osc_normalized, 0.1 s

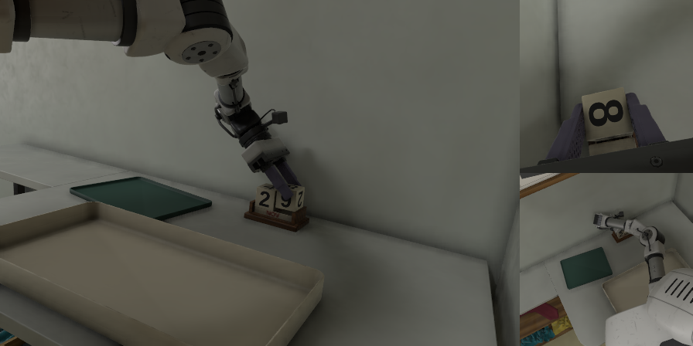R 905 -83 75, 13 -70 -70, -99 -17 0, 44. Base. Camera 202 -515 299, 78 58 -23, 61 -79 10

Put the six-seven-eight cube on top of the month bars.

[0.002, 0.003, -0.012, 0.003, -0.005, -0.002, 0.36, 0.000, 0.000, 0.000]
